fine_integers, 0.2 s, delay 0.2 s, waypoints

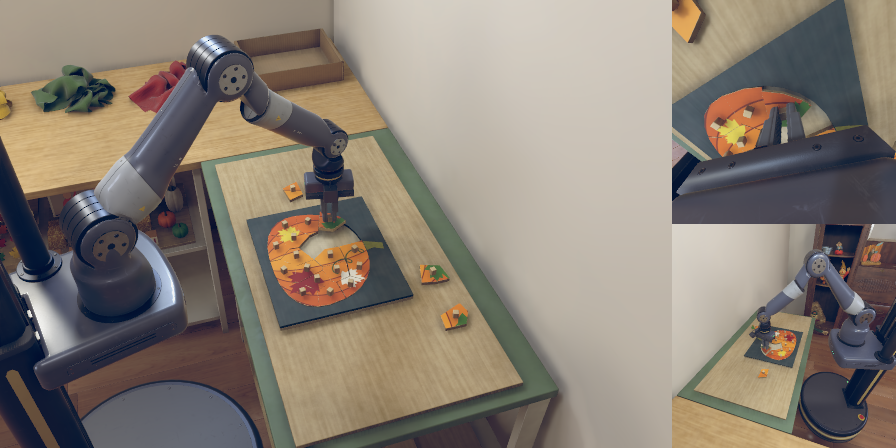R 573 39 858, 0 0 -100, 91 -42 0, 11. Base. Camera -31 -985 1915, 38 63 -67, 85 -52 0
57312,3869,85813,26485,16828,9,1087,0,0,0

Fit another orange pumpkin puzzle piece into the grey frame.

57416,4040,85213,26642,16648,67,0,0,8,-1
